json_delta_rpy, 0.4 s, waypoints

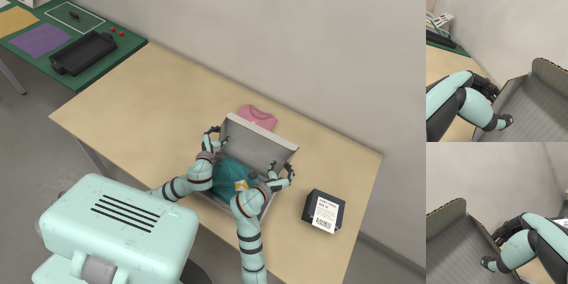R 576 -117 1020, 91 36 -21, 36 -93 0, 29, tips 13 18 104, 18 60 106, 3 59 105. L 569 107 1019, 93 -31 -21, -31 -95 -1, 30, tips 12 -18 104, 18 -62 105, 3 -60 105. Base. Camera 104 -119 1745, 48 27 -84, 56 -82 5

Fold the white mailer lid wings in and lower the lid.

{"right": {"position": {"x": -0.4, "y": 0.3, "z": -0.8}, "rotation": {"roll": 0.2, "pitch": 0.0, "yaw": 3.6}, "grip": 0.34, "thumb": {"thumb_x": 0.1, "thumb_y": -0.3, "thumb_z": 0.0}, "index": {"index_x": -0.1, "index_y": -3.3, "index_z": -0.7}, "middle": {"middle_x": 0.0, "middle_y": 0.8, "middle_z": -0.1}}, "left": {"position": {"x": 0.1, "y": -1.2, "z": 0.1}, "rotation": {"roll": -0.2, "pitch": -0.3, "yaw": -3.3}, "grip": 0.34, "thumb": {"thumb_x": 0.1, "thumb_y": 0.1, "thumb_z": 0.0}, "index": {"index_x": 0.0, "index_y": 0.9, "index_z": -0.1}, "middle": {"middle_x": 0.0, "middle_y": 3.6, "middle_z": -0.9}}}
